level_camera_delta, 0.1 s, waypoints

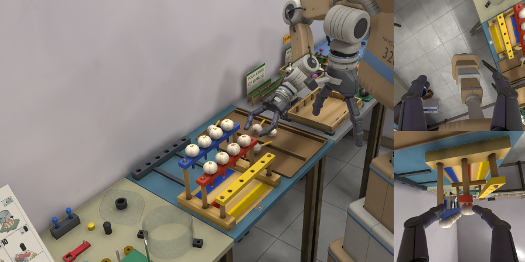R 127 833 1268, -68 46 -57, 61 -8 -79, 51, tips 0 -34 146, 0 34 147. L 270 565 858, 0 100 0, -40 0 92, 126, tips 0 75 146, 0 -74 147. Base. Camera 994, -4 54 84, 100 8 0

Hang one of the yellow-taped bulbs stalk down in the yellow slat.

R502512517513499478501t500500500i500501500 L500500500500500500500 B499500499
